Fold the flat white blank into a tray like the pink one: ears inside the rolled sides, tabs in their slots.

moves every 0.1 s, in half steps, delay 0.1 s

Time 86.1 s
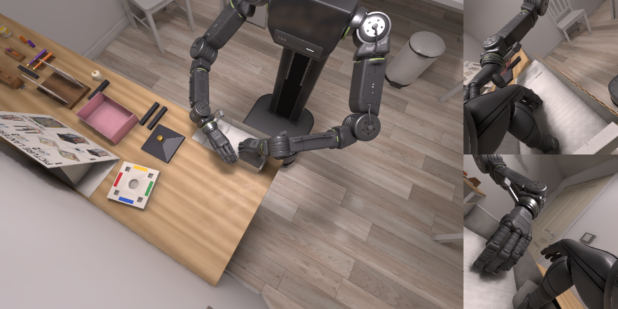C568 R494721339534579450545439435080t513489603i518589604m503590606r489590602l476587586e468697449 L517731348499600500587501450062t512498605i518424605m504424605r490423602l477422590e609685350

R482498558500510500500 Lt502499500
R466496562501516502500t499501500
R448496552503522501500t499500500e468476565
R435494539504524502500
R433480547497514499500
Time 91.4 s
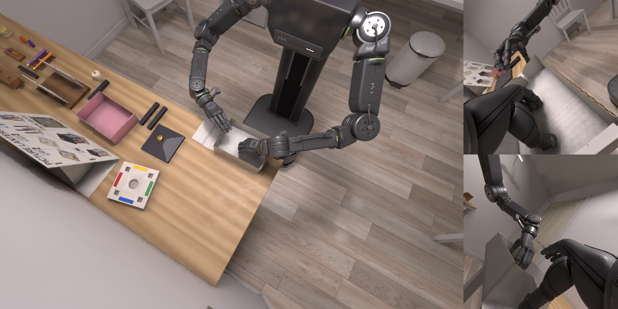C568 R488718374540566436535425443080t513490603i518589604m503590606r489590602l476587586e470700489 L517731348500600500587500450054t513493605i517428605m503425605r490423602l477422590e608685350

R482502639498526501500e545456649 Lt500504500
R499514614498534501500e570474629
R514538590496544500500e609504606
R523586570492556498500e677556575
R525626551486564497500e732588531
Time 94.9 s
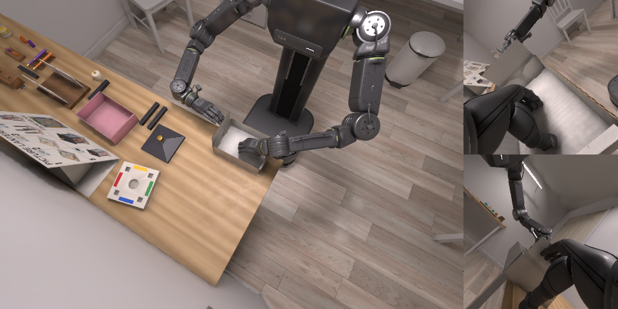C568 R482719376555570454563429467079t512493604i518585605m504583605r490585602l477584588e465698471 L517731348500600500587500450054t512494605i517428605m503425605r490423602l477422590e608685350

R527488464494488520500i500494500m500495500r500496500
R528494473498498515500t500505500i500495500m500495500r500496500l500506497
R528500473499502513500t500505500i500495500m500495500r500496500
R528508473499502513500t500506500i500495500m500495500r500496500l500503498
R527512476498502511500t500505500i500495500m500495500r500496500e501502487
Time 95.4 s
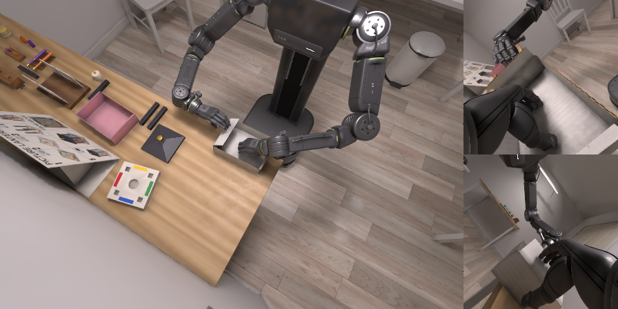C568 R487718370549575455573437473061t513501604i518576605m504575605r490578602l477590584e465697465 L517731348500600500587500450054t513494605i517428605m503425605r490423602l477422590e608685350

R525518480499502510500t500505500i500495500m500495500r500496500
R523520483501504513500t500505500i500494500m500495500r500496500
R520522487505504518500t500505500i500494500m500495500r500496500
R518522491510508527500t500505500i500499500m500495500r500496500
R513520494512510535500t500504500m500495500r500495500
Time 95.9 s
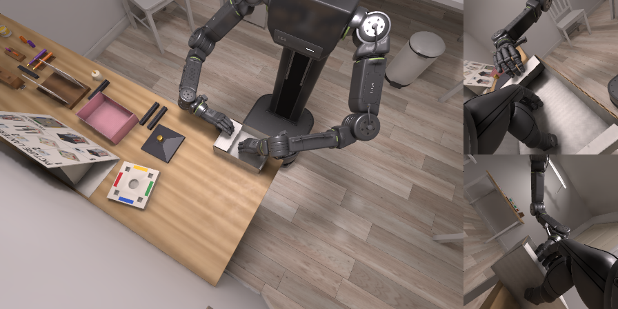C568 R491723366539580455578446470046t513509604i518569605m504567605r490572602l477590584e464697463 L517731348500600500587500450054t513493605i517428605m503425605r490423602l477422590e608685350

R511514498514510536500t500504500i500502500m500495500r500495500
R506510498512510537500t500504500m500501500r500495500
R504508500511510536500r500495500
R503510501512512535500t500503500r500495500
R503510501512512535500t500503500r500495500
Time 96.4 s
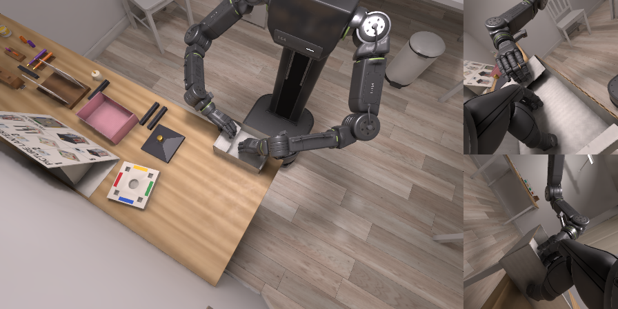C568 R492725366513591461587470460042t513514604i518571605m504567605r490564602l477590584e461693464 L517731348500600500587500450054t513493605i517428605m503425605r490423602l477422590e608685350

R501510502512512535500t500503500r500494500
R501508502511510533500t500503500r500494500
R499508503511510533500t500503500r500494500
R499506503513512532500t500503500r500500499
R499506503513512532500t500503500
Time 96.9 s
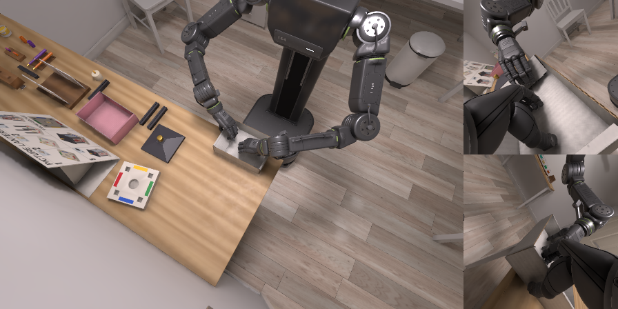C568 R491727367488594469587495452038t513518604i518571605m504567605r490558603l477590584e459690462 L517731348500600500587500450054t513493605i517428605m503425605r490423602l477422590e608685350

R498504501515512531500t500503500
R497504499515512528500t500503500
R496502500511510521500t500503500r500501500
R495502503507506512500t500503500
R493500504t500503500
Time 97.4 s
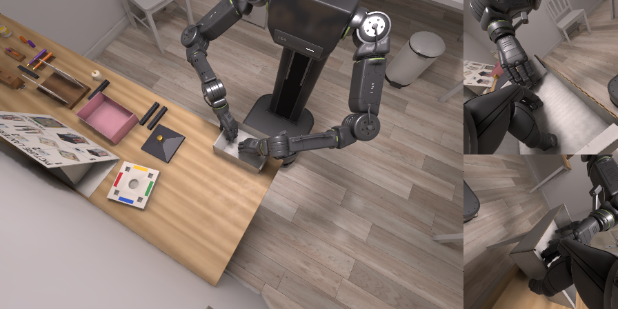C568 R490728368469592478583515446034t513522604i518571605m504567605r490561602l477590584e459689457 L517731348500600500587500450054t513493605i517428605m503425605r490423602l477422590e608685350

Rt500503500r500501500
R497500502
R497498502t500502500
Rm499500500r500500501
Rt500502500
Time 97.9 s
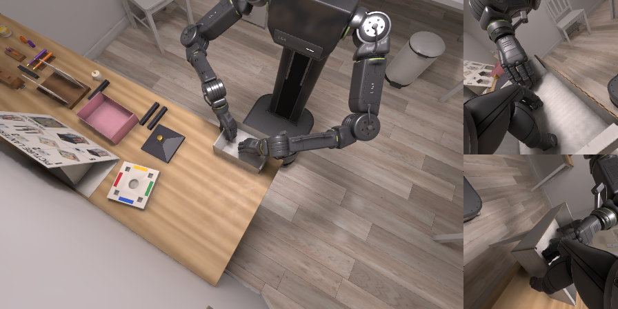C568 R489728368468592479582516446031t513526604i518571605m503568605r490563602l477590584e459689457 L517731348500600500587500450054t513493605i517428605m503425605r490423602l477422590e608685350

hold
Rt500502500
Rt499502500m501500500r500500499
Rt499502500
Rt500503500
hold
Rt500503500
Rt500503500
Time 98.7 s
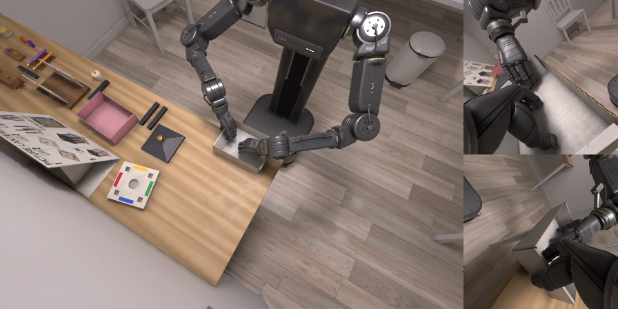C568 R489728368468593479582516446026t513531604i518571605m504569605r490564602l477590584e459688457 L517731348500600500587500450054t513493605i517428605m503425605r490423602l477422590e608685350

hold
Rt500501500i500499500
Rt502514494i499490500m500495499r500498500l500499500
Rt504530483i499480498m500490498r500496500l500499501
Rt507540470i499474494m500486496r500494499l500499501
Rm500490497r500499500
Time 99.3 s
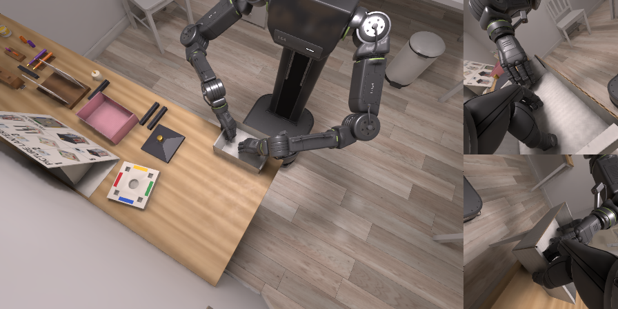C568 R488728368468592479582516445015t513536603i517565605m504564604r490562602l476590585e458688458 L517731348500600500587500450054t513494605i517428605m503425605r490423602l477422590e608685350

Rt507537472i500478494m500490498r500494499l500497502
Rt505531477m500491498r500493499
R506496498t504528479i500481494m500491498r500495499
Rt504529478m500491497r500495499l500498501
Rt504530477i499481493m500491497l500498501
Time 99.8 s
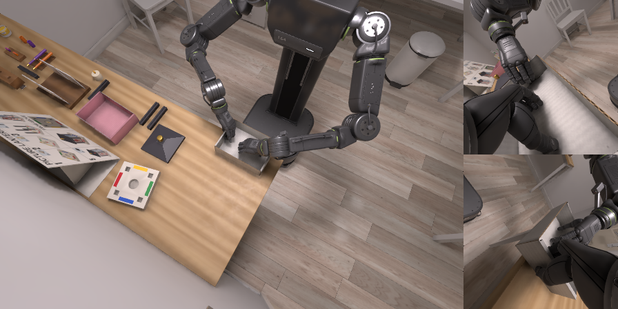C568 R489728368468593479582516446001t514545601i517558604m503559603r489558602l476585587e458688458 L517731348499600500587501450060t512498604i518426605m503425605r490423602l477422590e608685350

Rt503528480i499482494
Rt501514492i500492498m500496499r500498500l500501500
Rt500500499i501500500m501500500r500501500
Rt500499499i501501500m500501500l500502499
Rt500499499i500502500m500502500r500502500
Rt500499499i500502500m500503500r500503500l501500500
Rm500502500r500501500l500501499
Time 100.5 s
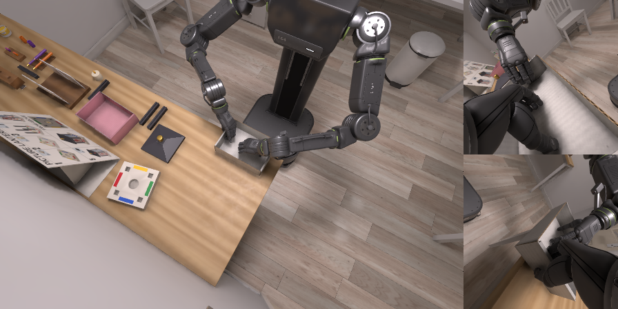C568 R489728368468593479582516446007t514541601i517561604m503561604r489561602l476587586e459688458 L517731348499600500587501450060t512498604i518426605m503425605r490423602l477422590e608685350

R508494497500500496500m500499500r500499500l501500500
R515488493499498487500i500498500r500497500l500499500
R511474491498496475500t500502500i500497500m500496500r500496500l500499501
R504458491498492463500t500504499i500496500m500496500l500498501
R492444491498490456500i500496500m500496500l500498501
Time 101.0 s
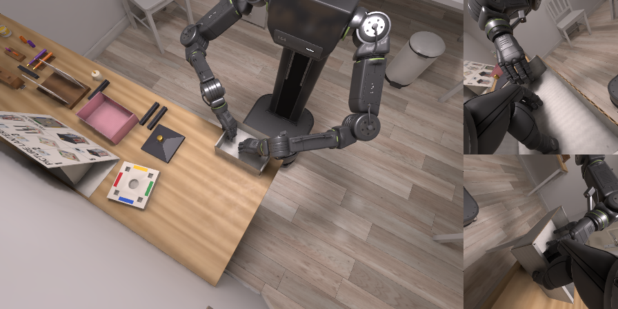C568 R491725367479595478585506447011t514535603i517558604m503558604r489557602l476585588e458688457 L517731348499600500587501450060t512498604i518426605m503425605r490423602l477422590e608685350

R484436494498490452500t500509496i500496499m500496499l500498501
R475448497499492453500t500511496i500497500l500498501
R466468502500494455500t500511495i500498500m500499500l500496502
R470492505500496462500t500506497l500496502
R481508503501496471500t499487503i500501501m500501502l500496502
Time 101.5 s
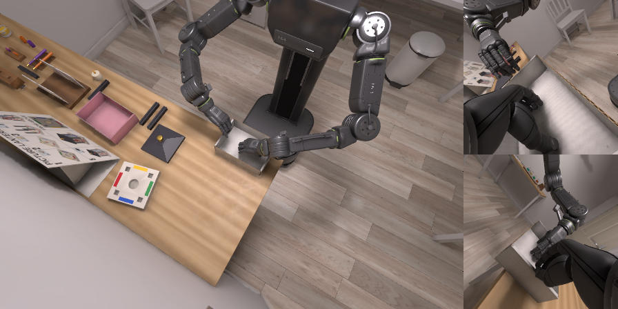C568 R487716367512597478585479452000t514545599i517554604m503555603r489557602l476580590e457687458 L517731348499600500587501450060t512498604i518426605m503425605r490423602l477422590e608685350

R492516503499498484500t499480505i500502501m500502502r500501500l501496501
R498518501t499481504m500502501l501496501
R500514500501500497500l500497501
Ri500501500l500497501
hold
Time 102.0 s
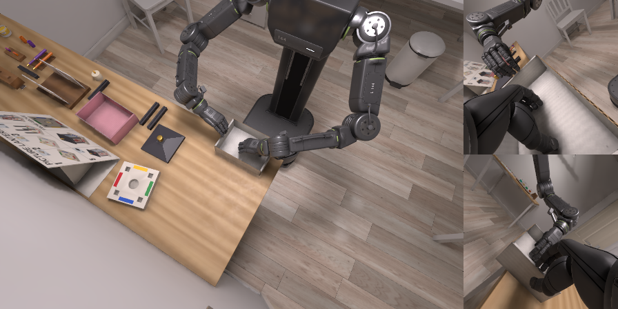C568 R486718367520595478583471453020t513524604i517557605m503557605r489558602l477574592e458688459 L517731348499600500587501450060t512498604i517426605m503425605r490423602l477422590e608685350

R500508500501500502500t500499500l500496500
R500506500
Ri501500501l500496500
Rl500496500
R503506501l500495500
Rl500495500
Rl500495500
R500500500501502497500t500495500i500505500m500504500r500504500l500500499 L504508500499502498500
R497480499497504483500t500489500i500513500m500510500r500510500l500507500 L510498496499504498500
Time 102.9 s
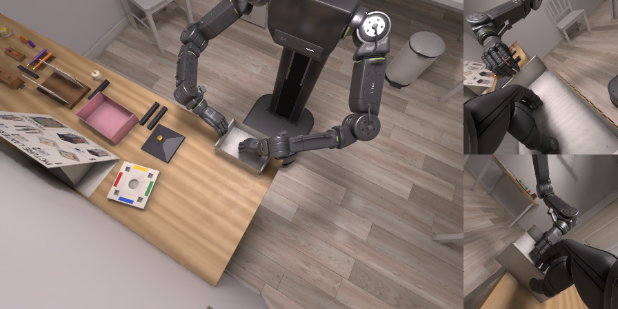C568 R486718367520595478583471453021t513523604i518556605m503557605r489558602l477563592e458688459 L517731348499600500587501450060t512498604i518426605m503425605r490423602l477422590e608685350

R493458500491510468500t500484500i500520499m500515500r500514500l501511500 L510488494500502500500
R492438503487518456500t500482500i500518499m500517500r500516500l501513499e501506528 L506484494503486508500
R490434514485526453500t500482500i500515500m500517500r500515500l500512496 L496484498502468515500
R483438530481532455500t500482499i500511500m500517500r500518500l499515493 L491488501504454521500t500501500i500499500m500499500
R471446551475540461500l499510495 L488490503505448523500
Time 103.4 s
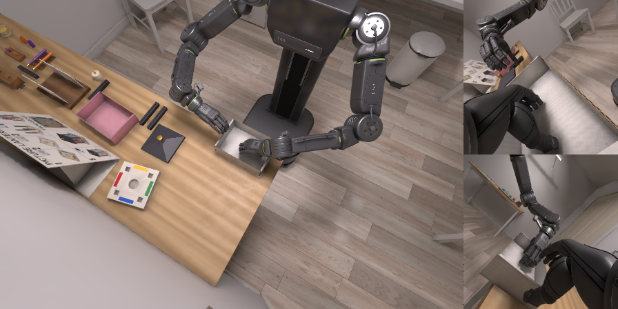C568 R485708367540586468568449447070t512498604i518582605m503581605r489580602l477580589e459690466 L518729347495600501591505458060t512497604i518424605m503424605r490423602l477422590e613686350

R458456576471548469500i500505499l500504498 L487492501505448523500
R453466594471554476500m500502500 L485492502508448523500
R456476592474550485500 L485494502506448525500
R465486576481540493500l500501500 L486494500507452522500
R481494548489526498500 L484496486502466515500
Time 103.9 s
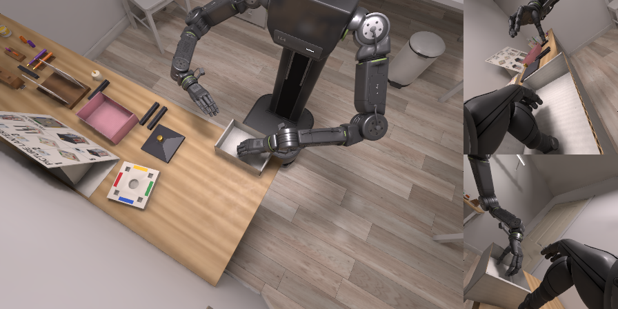C568 R476700382539569439537428442080t512489603i518589604m503589605r489590602l477587586e464690495 L514728347479598500598521495062t512498604i518423605m503423605r490423602l477422590e620692355

L481500474
L477500463
R501500502 L475500457
L474498455
L475498457
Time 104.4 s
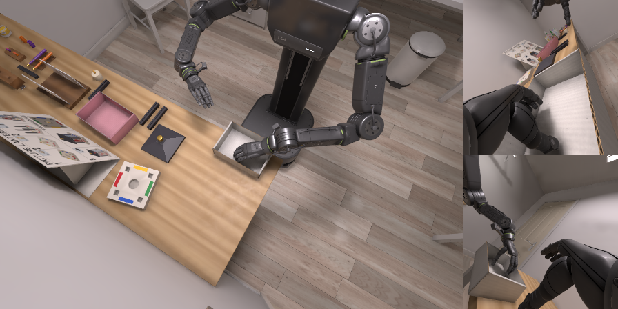C568 R473699386535567434531426441080t512489603i518589604m503589605r489590602l477587586e466690499 L509727340474597498596526506062t512498604i518423605m503423605r490423602l477422590e615692355

L479498463500500500500
L483498473
L492498484
hold
L502500499
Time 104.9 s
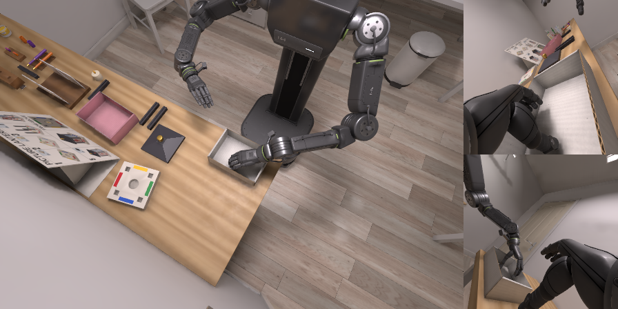C568 R473699386535567434532426441080t512489603i518589604m503589605r489590602l477587586e466690499 L505727334474597499597526506062t512498604i518423605m503423605r490423602l477422590e610691354

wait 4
L503498501
R504498502 L504498500
hold
hold
hold
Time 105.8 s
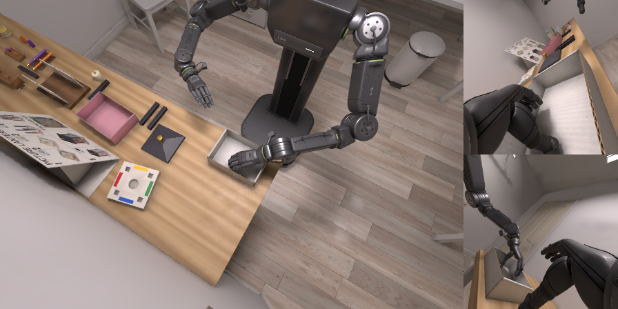C568 R474699386535567434532426441080t512489603i518589604m503589605r489590602l477587586e466690499 L505727334474597498596526506062t512498604i518423605m503423605r490423602l477422590e611691354

L510466512t500501500i500499500m500499500r500499500l500499500
L521428522499502503500t500507500i500494500m500494500r500493500l500495498e527476483
L548392519500512512500t500512499i500489499m500488500r500488500l500491496
L576378509501520523500i500490499m500489500
L604394496501522532500t500506499i500494499r500494500
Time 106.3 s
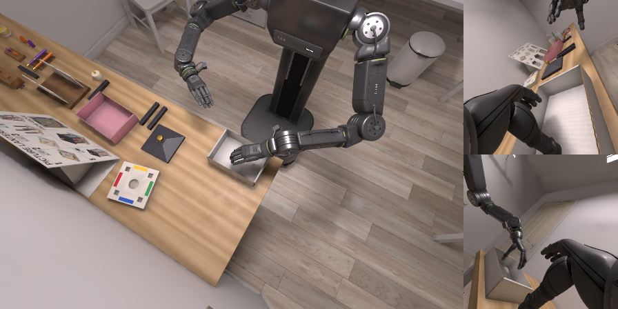C568 R474699386535567434532425441080t512489603i518589604m503589605r489590602l477587586e466690499 L511713336469595499595531501080t512509604i518413605m503413605r490413602l477415587e619686351

L621418490501518539500
L635446486503510543500
L644464485503504546500
L657476483504498547500
L662484483504496547500
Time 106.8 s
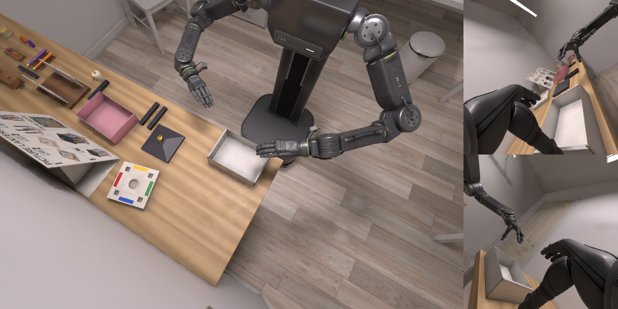C568 R474699386535567434532425441080t512489603i518589604m503589605r489590602l477587586e466690499 L537701334443582504582557495080t512511603i518411604m503410605r490410602l477413586e648683360

L646492484503494543500
L619496486501494535500
L577500491501496523500
L542500495
hold
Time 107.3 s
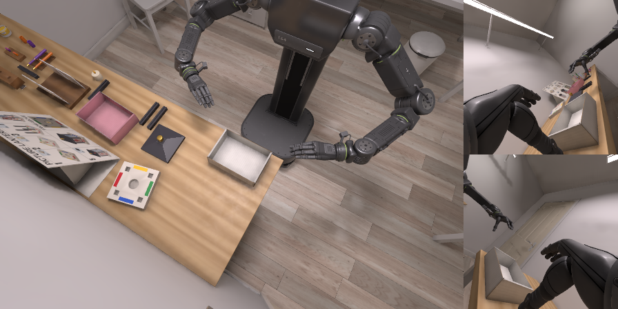C568 R474699386535567434532426441080t512489603i518589604m503589605r489590602l477587586e466690499 L559699332426567502567574498080t512511603i518411604m503410605r490410602l477413586e663687376

L504500500
hold
hold
hold
hold
L499498503
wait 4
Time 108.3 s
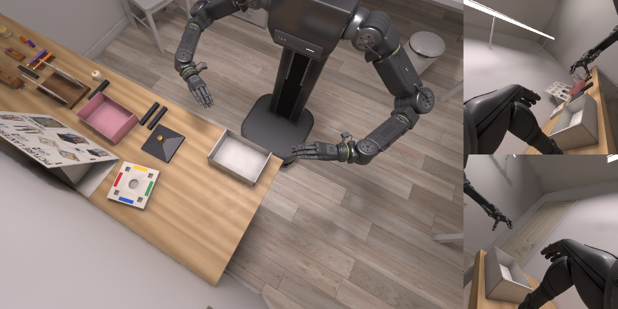C568 R474699386535567434532426441080t512489603i518589604m503589605r489590602l477587586e466690499 L559699332425567502567575498080t512511603i518411604m503410605r490410602l477413586e663687376

hold
hold
hold
hold
hold
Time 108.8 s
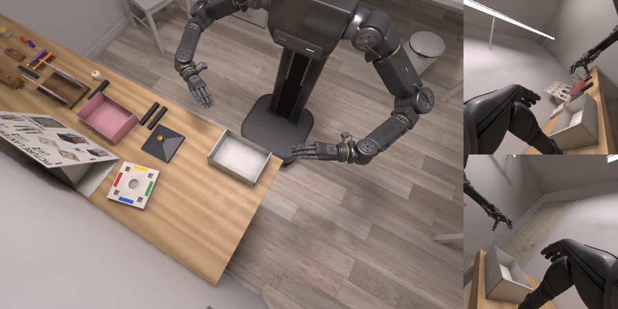C568 R474699386535567434532426441080t512489603i518589604m503589605r489590602l477587586e466690499 L559699332425567502567575498080t512511603i518411604m503410605r490410602l477413586e663687376

hold
hold
hold
hold
hold
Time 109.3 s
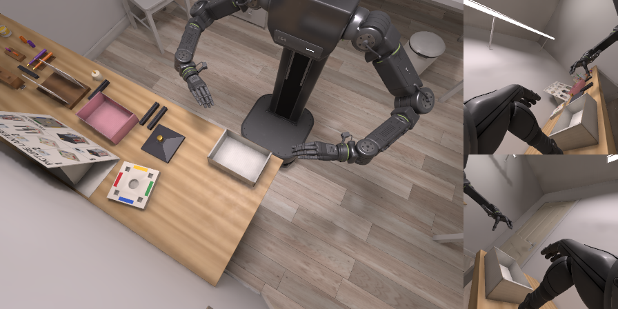C568 R474699386535567434532426441080t512489603i518589604m503589605r489590602l477587586e466690499 L559699332425567502567575498080t512511603i518411604m503410605r490410602l477413586e663687376

done
